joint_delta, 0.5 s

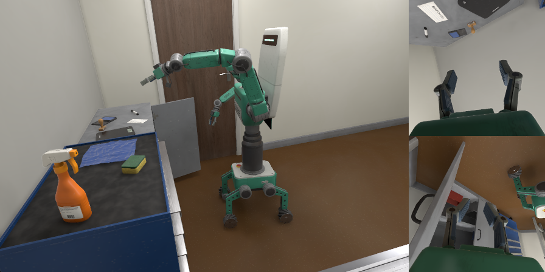R joints 81 111 65 110 -68 -37 -62, 280 -589 593, 37 33 -87, -67 75 0, 31. L joints 165 19 11 80 4 -26 -27, 665 306 1213, 85 -29 -43, 32 95 -1, 83. Torso joints 115. Base. Camera 377 1695 1439, -1 -92 -39, -100 4 -8

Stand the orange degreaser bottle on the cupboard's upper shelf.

R501500499499501499498500 L492522523514498547476500 B500500500
